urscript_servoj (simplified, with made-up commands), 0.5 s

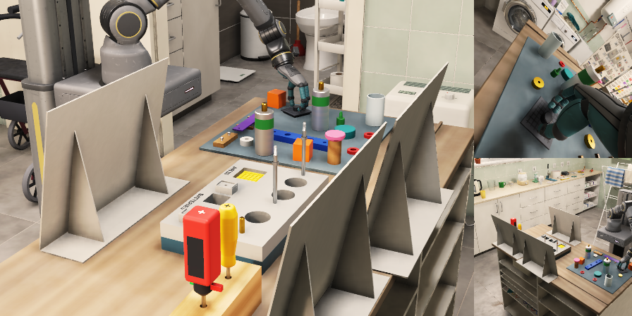R joints -50 49 6 94 -59 50 128, 408 314 34, 0 0 -100, 87 -50 0, 33, tips 13 17 104, 18 62 105, 3 62 105. Torso joints 582. Base. Camera 1144 -1468 689, -43 82 -39, 89 46 -1
servoj([-0.8682, 0.8587, 0.1089, 1.6382, -1.0280, 0.8792, 2.2385])
rq_move(150)
set_thumb([0.013, 0.017, 0.104])
set_index([0.018, 0.062, 0.105])
set_middle([0.003, 0.062, 0.105])
set_torso([0.582])
set_base([0.000, 0.000, 0.0000])

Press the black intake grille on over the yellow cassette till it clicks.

servoj([-0.8705, 0.8694, 0.1060, 1.6335, -1.0319, 0.8743, 2.2441])
rq_move(180)
set_thumb([0.013, 0.022, 0.104])
set_index([0.018, 0.058, 0.105])
set_middle([0.003, 0.057, 0.105])
set_base([0.000, 0.000, -0.0002])
